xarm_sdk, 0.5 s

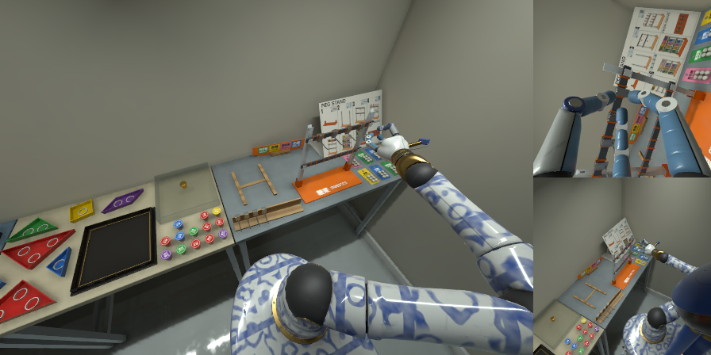R 412 -486 315, 93 -34 -15, -8 21 -97, 22, tips 0 -19 146, 16 9 147, -16 9 147. Base. Head -22 48. Camera 13 121 738, 62 -25 -74, -38 -93 0
arm.set_servo_cartesian([411.9, -485.7, 315.3, -98.7, 9.7, -111.8])
arm.set_gripper_position(129)
arm.move_thumb(0.0, -19.0, 146.4)
arm.move_index(16.3, 9.3, 146.7)
arm.move_middle(-16.2, 9.1, 146.7)
base.move(0.0, 0.0, 0.0)
head.move(-22.0, 48.1)

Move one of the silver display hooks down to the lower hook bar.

arm.set_servo_cartesian([409.5, -489.8, 282.9, -87.0, 2.8, -94.1])
arm.move_thumb(0.0, -18.6, 146.2)
arm.move_index(16.0, 9.7, 146.7)
arm.move_middle(-16.0, 9.6, 146.6)
base.move(-0.1, 0.0, 0.0)
